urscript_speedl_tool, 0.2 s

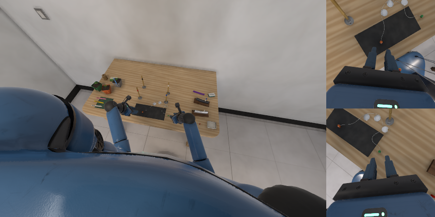R 77 761 371, -30 82 49, 84 -2 55, 27. L -220 756 416, 41 84 35, 63 1 -78, 26. Camera 1652, 0 87 50, 100 0 0

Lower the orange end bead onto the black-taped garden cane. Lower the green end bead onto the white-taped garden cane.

speedl(in_tool([0.008, -0.016, 0.013, -0.01, 0.00, 0.13]), a=5) # right
rq_move(182) # right
speedl(in_tool([0.009, 0.019, 0.020, 0.00, 0.06, -0.06]), a=5) # left
rq_move(184) # left
